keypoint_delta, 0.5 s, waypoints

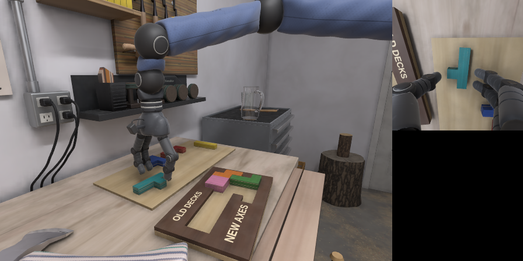R -126 267 589, 0 100 -1, -80 1 60, 72, tips 0 -48 177, 15 47 178, -15 47 178. Camera 329, 0 24 97, 100 2 0

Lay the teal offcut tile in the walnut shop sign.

R501518500489500508508499494t500507500i500493500m500493500
